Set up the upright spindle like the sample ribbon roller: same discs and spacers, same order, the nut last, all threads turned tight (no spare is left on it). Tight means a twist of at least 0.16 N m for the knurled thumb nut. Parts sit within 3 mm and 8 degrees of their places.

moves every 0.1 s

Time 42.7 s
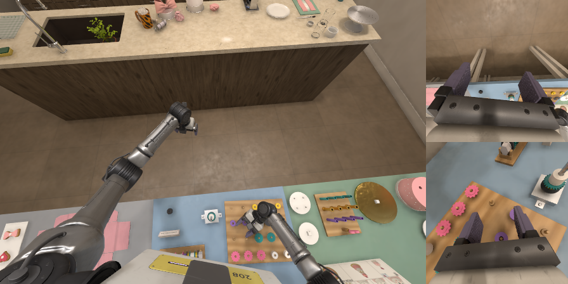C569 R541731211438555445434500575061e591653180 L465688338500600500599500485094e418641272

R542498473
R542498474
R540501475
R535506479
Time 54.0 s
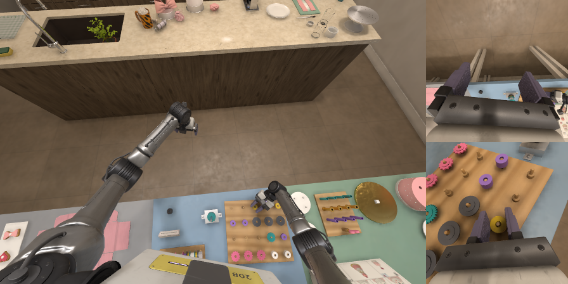C569 R561744238438555444433500575031e587656211 L465688338500600500599500485094e418641272

hold
R500492500
R499482500
R493473498501500499500
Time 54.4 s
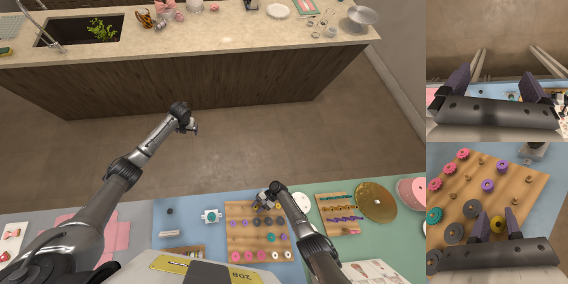C569 R561739238438556445433500575031e589655207 L465688338500600500599500485094e418641272

R483467497
R473465494501500499500
R466466493502500498500
R462466492503501497500
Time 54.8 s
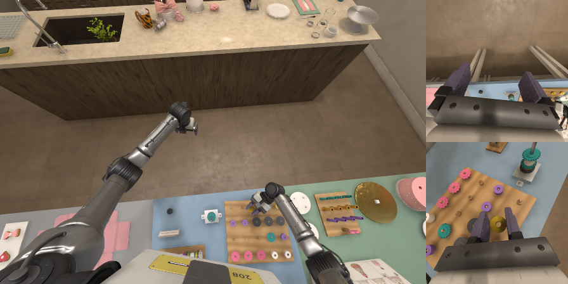C569 R548724235440559446433500574031e594654194 L465688338500600500599500485094e418641272

R462466492503501497500e502498481
R462466492502500498500
R462466493502500498500
R462467493502500498500
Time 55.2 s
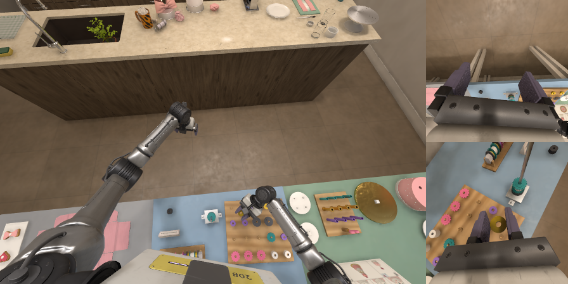C569 R534710232442564449434500575031e594653187 L465688338500600500599500485094e418641272

R462467492502500497500
R463466493503500497500
R463467493503500498500
R462470492502500498500
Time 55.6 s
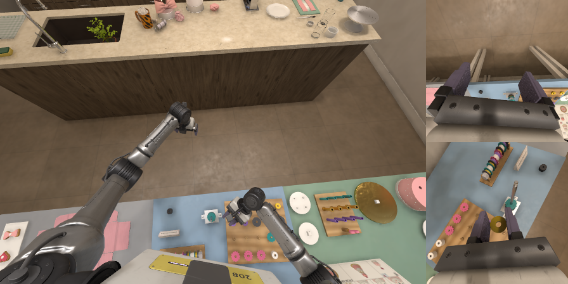C569 R517696229445568452434500575031e588655184 L465688338500600500599500485094e418641272

R460474492502500498500
R459484492
R461496493500500499500
R472505495
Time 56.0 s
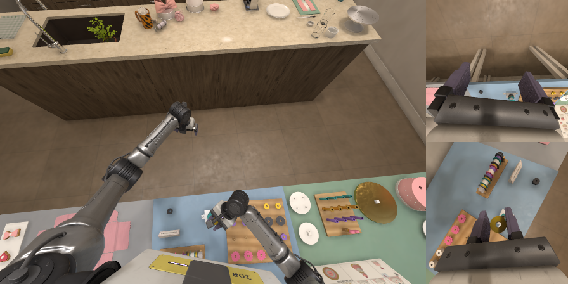C569 R500689226447571453433500575031e577659185 L465688338500600500599500485094e418641272

R484509497
R494507499
hold
R500500500
hold
